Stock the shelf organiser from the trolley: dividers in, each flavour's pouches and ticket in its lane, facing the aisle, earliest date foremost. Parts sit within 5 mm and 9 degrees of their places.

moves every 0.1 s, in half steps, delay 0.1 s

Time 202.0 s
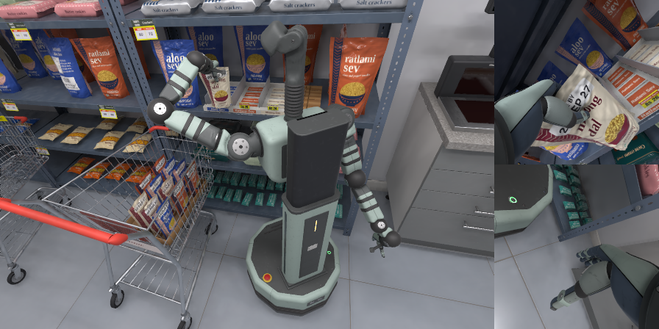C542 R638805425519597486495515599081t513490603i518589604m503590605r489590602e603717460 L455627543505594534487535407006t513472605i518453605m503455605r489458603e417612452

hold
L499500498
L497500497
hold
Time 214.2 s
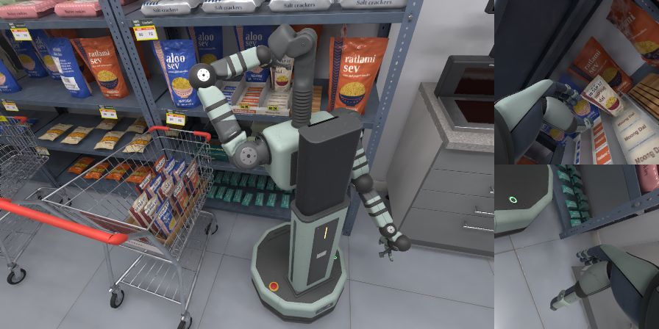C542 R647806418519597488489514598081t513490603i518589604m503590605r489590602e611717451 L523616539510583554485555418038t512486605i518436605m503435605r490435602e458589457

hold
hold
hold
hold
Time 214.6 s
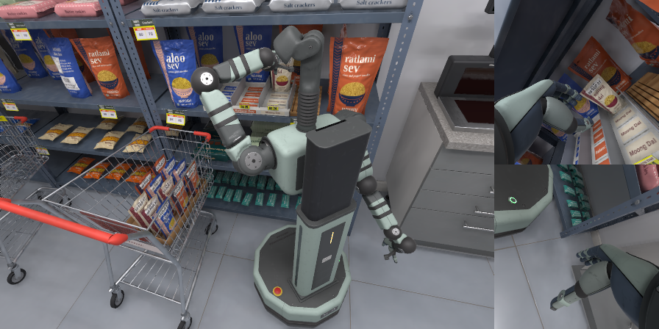C542 R648805418520597487488515598081t513490603i518589604m503590605r489590602e611717450 L521617540509584553486554417038t512486605i518436605m503435605r490435602e459590455

hold
hold
hold
hold
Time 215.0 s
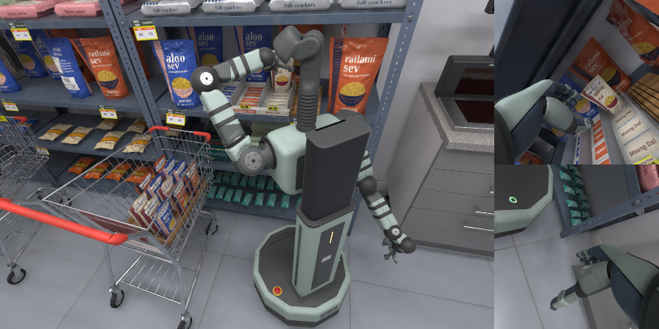C542 R648805418520597488488515598081t513490603i518589604m503590605r489590602e611717450 L522616539509584554486555417038t512486605i518436605m503435605r490435602e459589455

hold
hold
R500496500 L499496498
R500484500e500484500 L499482498e500484500
R500466500e500466497 L499466498e500466500
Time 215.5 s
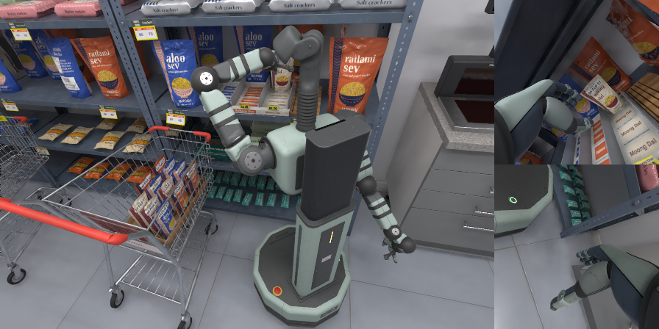C542 R648805418519597488488515598081t513490603i518589604m503590605r489590602e611716450 L522616539509584554486554417038t512486605i518436605m503435605r490435602e459588455

R500456497e500456500 L499456498e500456500
R499458498e500458500 L499458498e500458500
R500466500e500462497 L499466498e498462501
R500482500e499478496 L499484498e498480501
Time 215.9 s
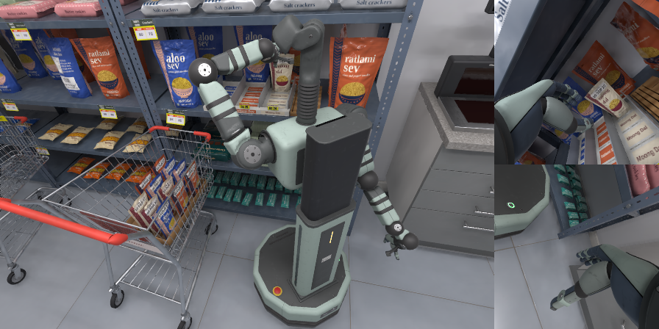C542 R648796418520597488488515598081t513490603i518589604m503590605r489590602e611707450 L522607539509584554486555417038t512486605i518436605m503435605r490435602e459579455

Re499494498 L499496498
hold
hold
hold
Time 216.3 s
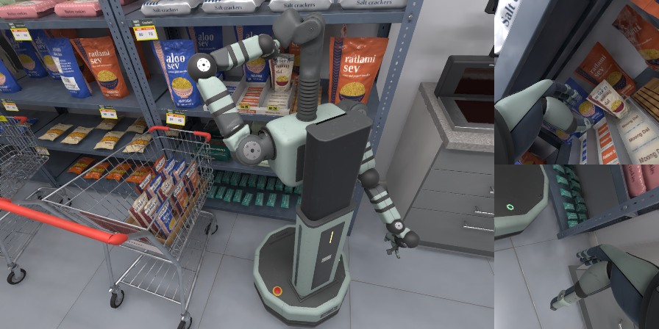C542 R648795418520597487488515598081t513490603i518589604m503590605r489590602e611706450 L522606539509584554486555417038t512486605i518436605m503435605r490435602e459579455

L490506498498500504500
L479518497496498508500
L462534495491496515500
L448548494487496519500
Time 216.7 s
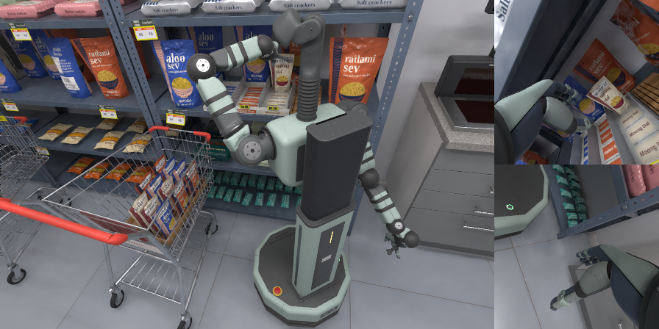C542 R648795418520597488488515598081t513490603i518589604m503590605r489590602e611706450 L519609538505585552484552416038t512486605i518436605m503435605r490435602e458579454

L434562492484494524500
L424570493482494525500
L417570491484492524500
L414568490485490520500e469520500
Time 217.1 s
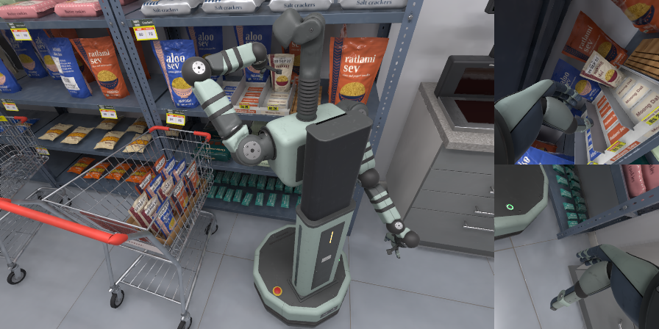C542 R648795418520597488488515598081t513490603i518589604m503590605r489590602e611706450 L501625536486591540480537409038t512486605i518436605m503435605r490435602e453581453

L414566490487486516500e468522503
L413566492489484515500
L411564493492482512500
L410562491495480509500
